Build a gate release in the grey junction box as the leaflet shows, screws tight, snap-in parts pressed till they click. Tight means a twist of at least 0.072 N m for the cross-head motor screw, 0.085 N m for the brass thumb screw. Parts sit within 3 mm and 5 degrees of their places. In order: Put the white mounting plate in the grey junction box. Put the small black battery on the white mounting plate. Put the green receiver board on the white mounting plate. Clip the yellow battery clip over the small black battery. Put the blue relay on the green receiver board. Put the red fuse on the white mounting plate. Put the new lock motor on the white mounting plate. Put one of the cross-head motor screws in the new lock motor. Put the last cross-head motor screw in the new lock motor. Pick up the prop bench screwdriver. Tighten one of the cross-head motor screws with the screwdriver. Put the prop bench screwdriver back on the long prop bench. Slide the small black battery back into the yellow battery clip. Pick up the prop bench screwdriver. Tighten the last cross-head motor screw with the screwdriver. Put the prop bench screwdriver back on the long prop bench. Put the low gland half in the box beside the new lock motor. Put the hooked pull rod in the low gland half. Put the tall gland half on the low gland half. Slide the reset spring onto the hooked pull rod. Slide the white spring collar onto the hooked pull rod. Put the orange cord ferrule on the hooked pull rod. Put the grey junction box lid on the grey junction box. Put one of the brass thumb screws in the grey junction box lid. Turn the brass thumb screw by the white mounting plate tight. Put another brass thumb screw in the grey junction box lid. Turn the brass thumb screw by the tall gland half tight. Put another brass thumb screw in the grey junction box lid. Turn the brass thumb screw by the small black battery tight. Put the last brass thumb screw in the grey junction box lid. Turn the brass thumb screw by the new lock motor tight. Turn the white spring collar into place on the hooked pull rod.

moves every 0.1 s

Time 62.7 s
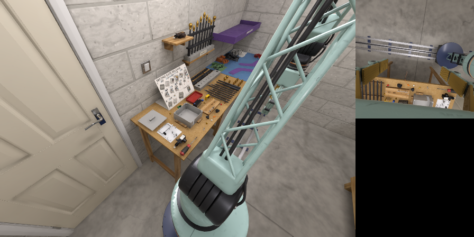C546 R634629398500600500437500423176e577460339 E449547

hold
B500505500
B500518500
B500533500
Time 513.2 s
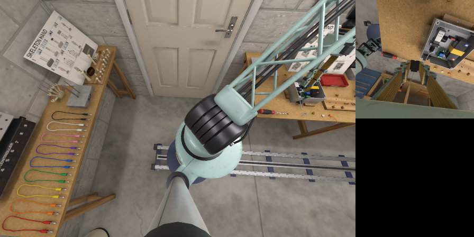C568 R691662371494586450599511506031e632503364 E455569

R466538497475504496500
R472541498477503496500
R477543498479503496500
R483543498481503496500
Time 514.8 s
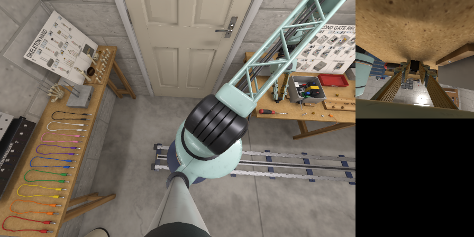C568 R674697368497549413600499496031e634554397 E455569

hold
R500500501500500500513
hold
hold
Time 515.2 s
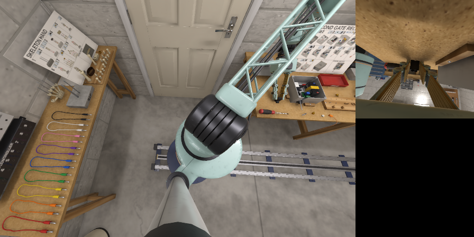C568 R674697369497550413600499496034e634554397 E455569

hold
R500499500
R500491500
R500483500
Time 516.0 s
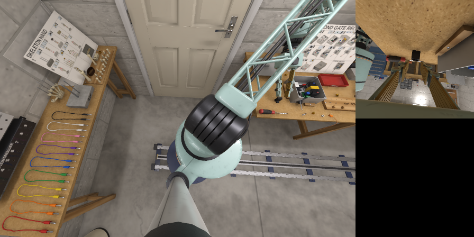C568 R674685369499552415600502499044e631541394 E455569

R500485499510484510500
R501490499514480513500
R500492498516478514500
R500492497516478514500
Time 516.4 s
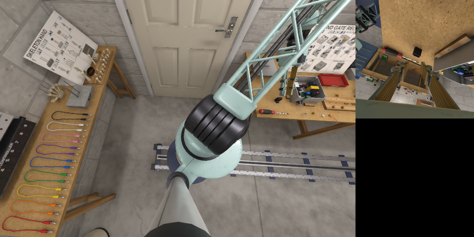C568 R674680368510565425596515525044e625520387 E455569

R500494497516478514500
R501496497517478514500
R501498496517479514500
R500500496516479515494
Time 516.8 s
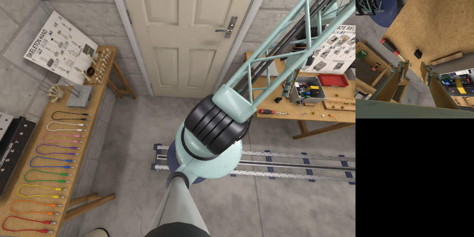C568 R674679367517583447576523561044e622501374 E455569

R500502496515480514500
R500502497514482513500
R501503498513485512500
R501504497511487510500
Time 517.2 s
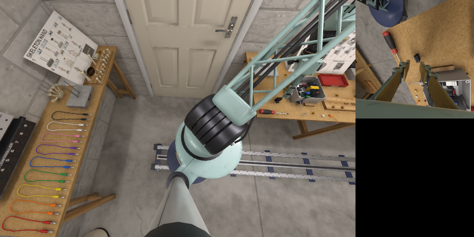C568 R674679365513594469549521584038e625492359 E455569

R501505497510488509500
R500505498510488509500
R500505498510488509500
R500506499509489508500
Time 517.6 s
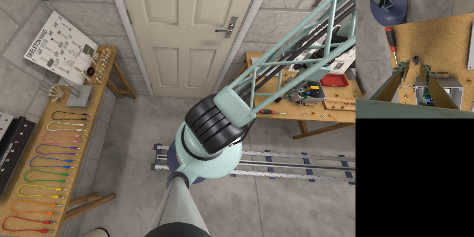C568 R674681364504599486526512596038e630490350 E455569

R500506499508490508500
R500507499508490508500
R500506498508490508500
R501505500508491506500
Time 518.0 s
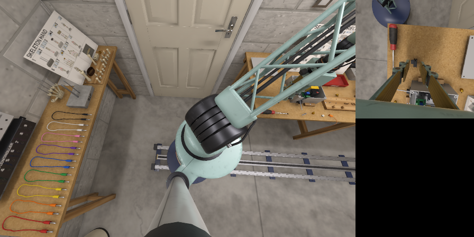C568 R674684364495600496510504599038e636492343 E455569

R501503501
R500501500502499502500
hold
hold
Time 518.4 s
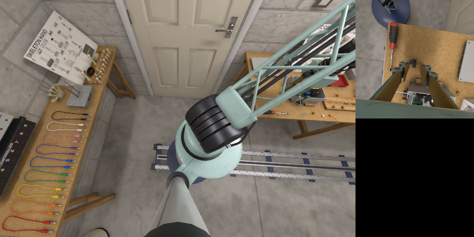C568 R674685364491600500505500600038e638493341 E455569

hold
R500505500500500500491
R500510500
R499512500
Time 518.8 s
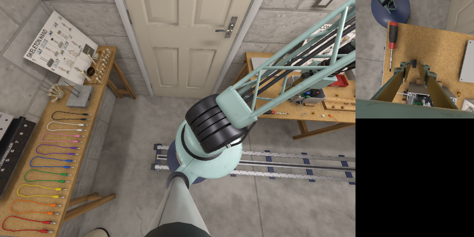C568 R674687364491600501505500600029e639495341 E455569

R499512500500499500500
R500512500
R500513500
R500512499500499499500
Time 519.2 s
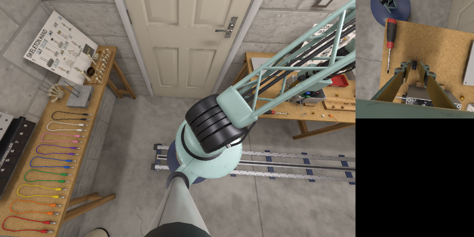C568 R674692364491600500504500600029e642499343 E455569

R500510499
R500505500
R500501500500500500500
hold
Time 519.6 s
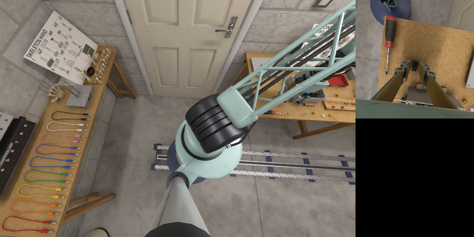C568 R674695364491600500503500600029e643501344 E455569

hold
R500500500500500500471
hold
hold
hold
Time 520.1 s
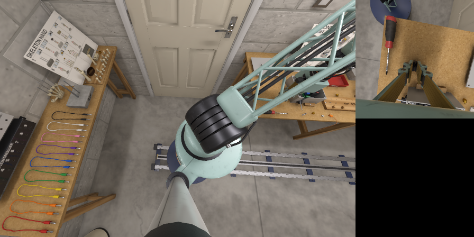C568 R674695364491600500503500600013e643501344 E455569

hold
hold
hold
hold
R500491500
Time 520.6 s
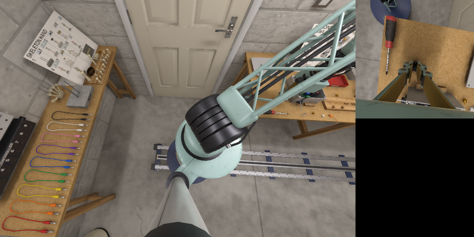C568 R674695364491600500503500600012e643501344 E455569

R502479500
R507466499
R514459498
R525458497500501501500
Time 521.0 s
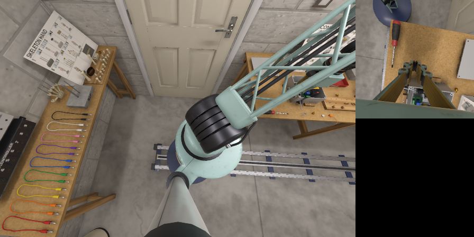C568 R678679363492600501503500600012e637491339 E455569

R536462496
R545473495
R551483494
R551499494500501499500
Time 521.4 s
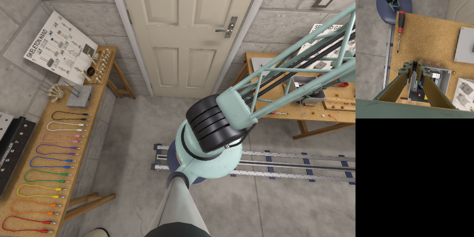C568 R698668361490600501504500600012e639490332 E455569

R545511495500502499500
R529518497
R513518498
R503511500
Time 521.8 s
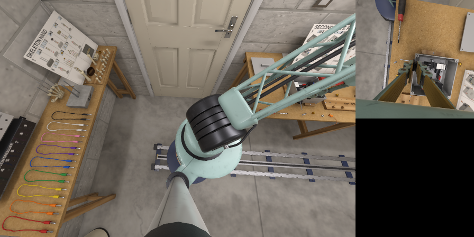C568 R708675359490599501506500600012e647499331 E455569

hold
R500501500
hold
R500501500
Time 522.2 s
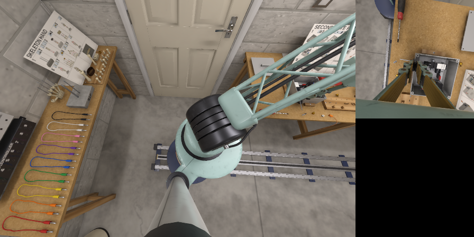C568 R708676360491600501506500600012e647499332 E455569

hold
R500501500
R499504500
R499506500
R499507500
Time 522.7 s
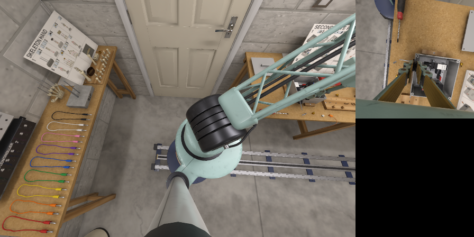C568 R708677360491600501506500600012e648500332 E455569

R500505500
hold
hold
hold
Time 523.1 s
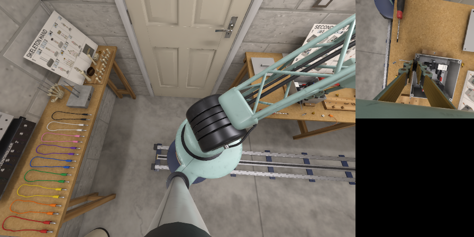C568 R708678360491600501506500600012e648501332 E455569

R500505500
R500511500
R500516500
R500516500
